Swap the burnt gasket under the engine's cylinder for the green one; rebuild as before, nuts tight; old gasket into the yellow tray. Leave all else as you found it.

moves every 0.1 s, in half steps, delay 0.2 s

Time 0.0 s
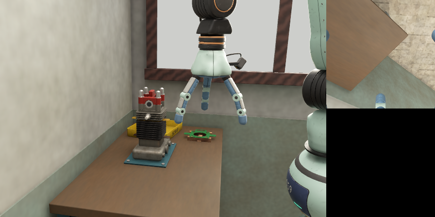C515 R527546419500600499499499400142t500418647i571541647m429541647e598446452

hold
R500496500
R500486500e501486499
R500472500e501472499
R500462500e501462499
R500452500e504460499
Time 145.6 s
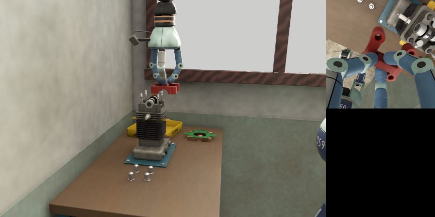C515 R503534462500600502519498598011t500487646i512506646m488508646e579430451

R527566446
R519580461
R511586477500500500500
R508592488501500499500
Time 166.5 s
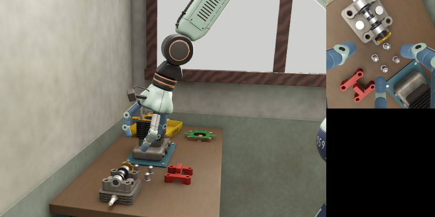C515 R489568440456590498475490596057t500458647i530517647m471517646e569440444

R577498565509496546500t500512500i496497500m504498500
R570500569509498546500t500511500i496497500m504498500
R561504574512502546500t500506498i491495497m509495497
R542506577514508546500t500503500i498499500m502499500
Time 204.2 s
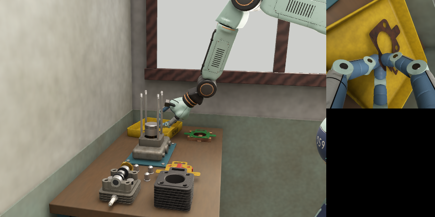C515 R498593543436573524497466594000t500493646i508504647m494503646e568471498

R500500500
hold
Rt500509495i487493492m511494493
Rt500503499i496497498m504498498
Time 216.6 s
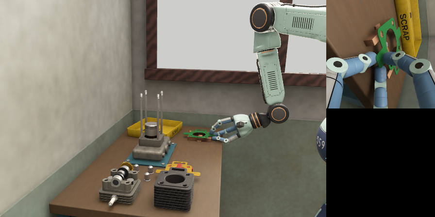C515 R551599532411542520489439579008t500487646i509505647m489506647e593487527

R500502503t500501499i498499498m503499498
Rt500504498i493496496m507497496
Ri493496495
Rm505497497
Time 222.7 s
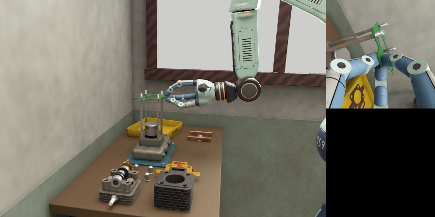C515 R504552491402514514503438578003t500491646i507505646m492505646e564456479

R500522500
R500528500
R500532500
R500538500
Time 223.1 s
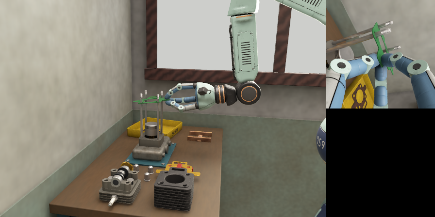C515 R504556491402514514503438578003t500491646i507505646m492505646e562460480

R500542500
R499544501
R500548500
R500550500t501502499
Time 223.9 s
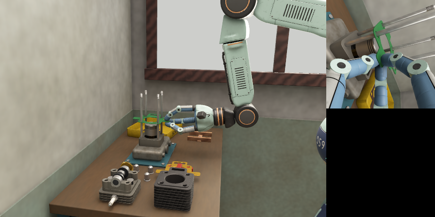C515 R504574491402514514503438578002t500491646i507504646m492505646e556478483

R500534500t501502499
R500530500501502501500
R500526500500502503500
R499520501
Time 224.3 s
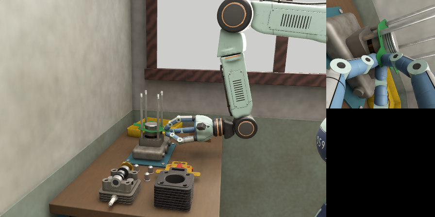C515 R504583491402512515504437578002t500491646i508504646m492505646e554490484

R499516501
R499508501
hold
hold
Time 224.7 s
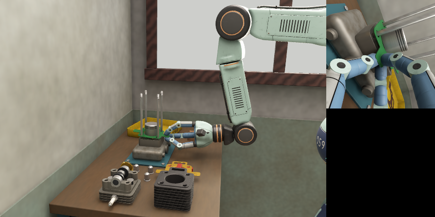C515 R504586491402511515505438578002t500491646i508504646m492505646e554494484

Rt500501499i494498497m502500499
Rt500501500i498499499m501500500
Rt500499500i501501500m499501500
Rt500497500i503502500m497502500
Rt500495500i504503500m495503500
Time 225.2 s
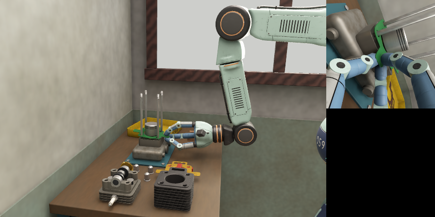C515 R504586492402511515505438578004t500490646i509504647m492505646e554493484

Rt500486500i512508500m489506500
Rt500490500i510506500
Rt500493500
hold
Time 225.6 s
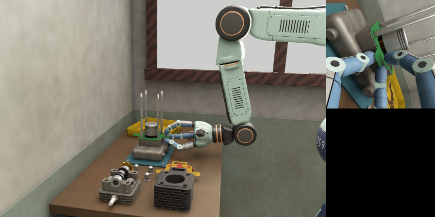C515 R504586492402511515505438578024t500479646i517510646m484510646e554493484

hold
R503500500
R507500499
R511500498
R517500498
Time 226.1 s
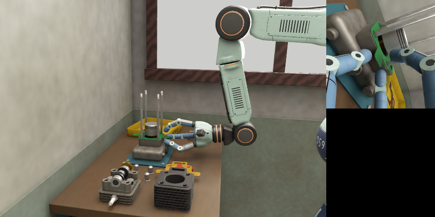C515 R504586492402511515505438578030t500477646i520512646m480511646e554493484

R520500498
R524500497
R527500494
R517500495
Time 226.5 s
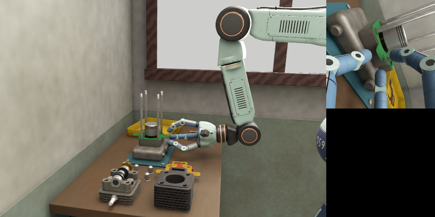C515 R508586491402511515505438578030t500477646i520512646m480511646e554494485

hold
hold
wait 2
R511486485497498497500t500487500i511506500m489507500
R520472469495496491500t500475500i521512500m478513500
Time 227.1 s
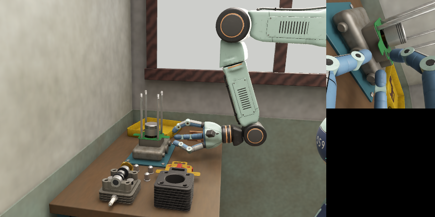C515 R511586490402511515505438578030t500477646i520512646m480511646e554495486

R523464460491496481500t500465500i530517500m470518500
R524462455486496469500t500469500i528516500m472516500
R521464449482496459500
R517466441481496455500
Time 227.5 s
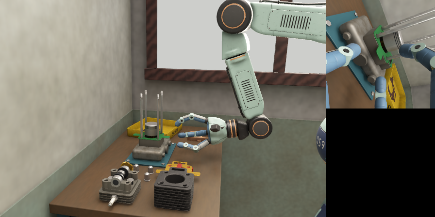C515 R516581484403522512496442581083t500449647i542524647m458525647e555479481

R512466433481496455500
R506470425483496454500
R497476419484496452500
R489484416486498454500
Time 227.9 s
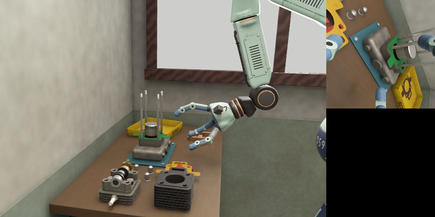C515 R519574470415553504478458588113t500435646i556532647m445532647e563451465

R478492415487502455500
R473498416490504456500
R472500418493506456500
R469500418494510454500
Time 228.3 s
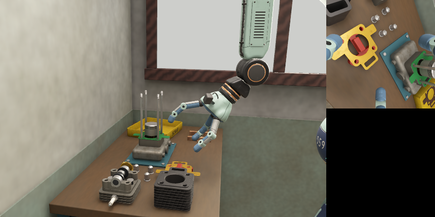C515 R516572451437578497467478592113t500435646i556532647m444532647e572437449

R471504416494514454500
R471508416496516453500
R475516424500516455500
R477522435504516459500
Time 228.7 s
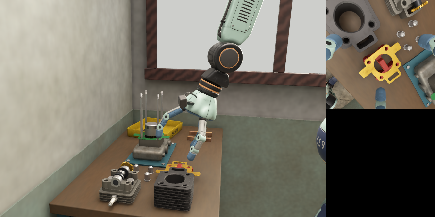C515 R510572432467594495471494595113t500435646i556532647m444532647e571438439

R484530455503516465500
R491534475502514472500
R496522490501508483500
hold
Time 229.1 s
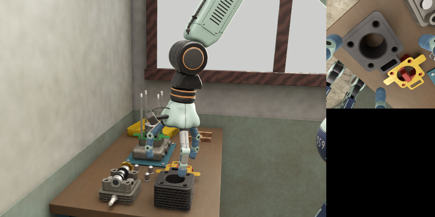C515 R507578419495600500482499598113t500435646i556532647m444532647e563450432

hold
hold
hold
hold
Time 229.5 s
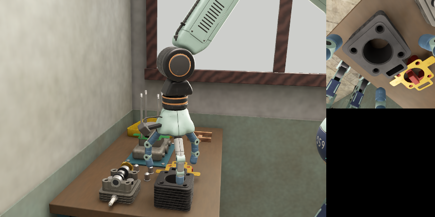C515 R507580418500600500484500599113t500435646i556532647m444532647e562451431

R500520503500502500500
R498540504
R500544503
R500536500
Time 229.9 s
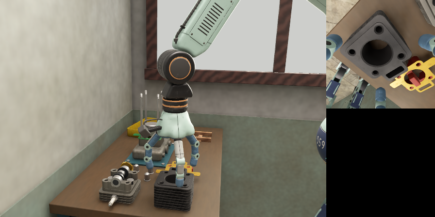C515 R507584419500600500485500599113t500435646i556532647m444532647e560454431

R500520500
hold
hold
R500500500t500508500i496498500m504498500
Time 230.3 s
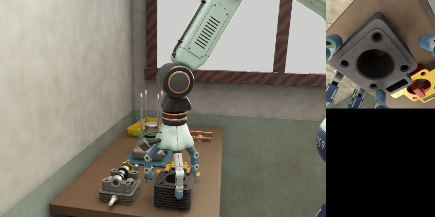C515 R507589419500600500485500599113t500435646i556532647m444532647e558458431

hold
Ri496498500m504497500
Rt500499500i496498500m504497500
Rt500498500i496498500m504497500
Ri496498500m504498500
Ri496498500m505498500
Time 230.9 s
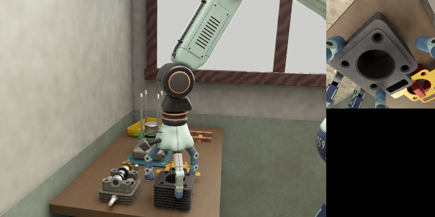C515 R507589419500600500485500599104t500438646i551529647m449529647e558458431

Ri496497500m505498500
Ri496497500m504498500
Ri496497500m504497500
Ri496498500m500499500
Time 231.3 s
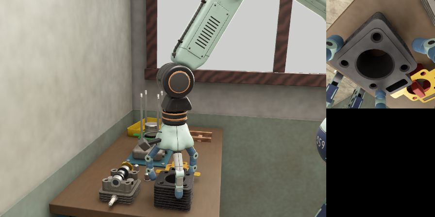C515 R507589419500600500485500599098t500437646i547527647m454527647e558458431

Ri495498500
Ri495498500m499501500
Ri496498500
Rt500512500i492495499m509496499
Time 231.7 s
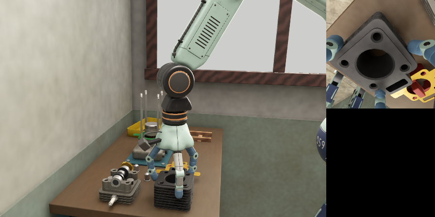C515 R506589419500600500485500599094t500437646i541524647m454526647e558458431

Rt500527499i476486494m527485495
Rt500539494i461478484m541477486
Rt500541492i457475479m543476482
hold
hold
